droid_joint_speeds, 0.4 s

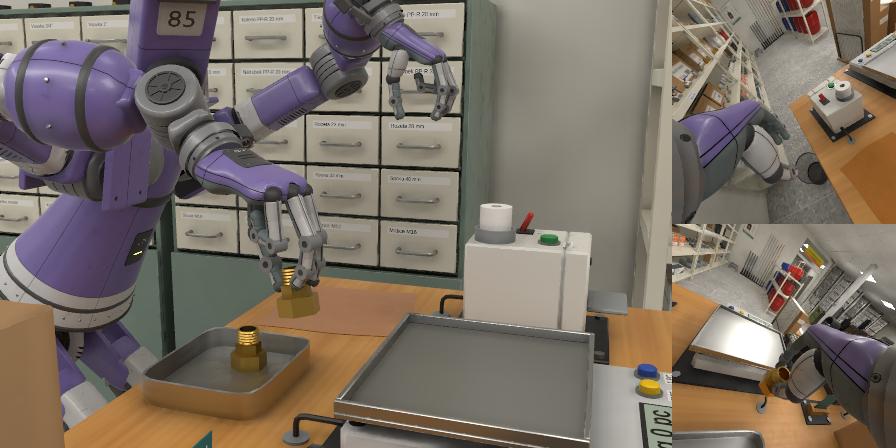R joints 23 115 7 98 75 -41 51, 572 -492 142, 27 -10 -96, 89 -34 29, 18, tips 15 27 124, 24 61 126, 6 58 125, -10 43 56. L joints 151 15 -78 76 79 -98 59, 573 -3 277, 0 0 -100, -100 0 0, 42, tips 15 -18 124, 24 -75 125, 7 -75 125, -10 -40 66. Torso joints 335. Camera 842 -1110 333, -34 92 -20, 94 34 0

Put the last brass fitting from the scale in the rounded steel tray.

[1.41, -0.02, -1.28, 0.74, -0.26, -0.08, 0.19, 0.97, -0.001, -0.011, 0.003, 0.002, 0.004, 0.001, 0.000, 0.003, 0.002, 0.000, 0.000, 0.000, -0.01, 0.00, 0.00, 0.01, 0.00, 0.00, 0.01, 0.56, 0.000, 0.000, 0.000, 0.000, 0.000, 0.000, 0.000, 0.000, 0.000, 0.000, 0.000, 0.000, 0.005]
